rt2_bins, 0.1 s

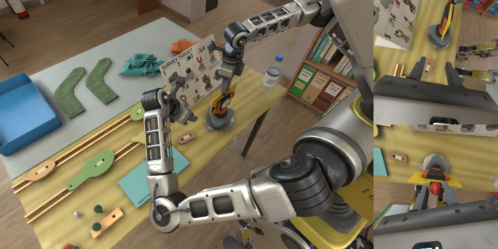R 441 0 216, 0 0 -100, 42 -91 0, 36. L 441 181 185, 5 -61 -79, -100 -9 0, 48. Base. Camera 70 479 774, 46 -36 -81, -61 -79 0

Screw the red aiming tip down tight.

0 128 128 129 129 128 171 172 128 128 128 128 128 128 143 128 128 128
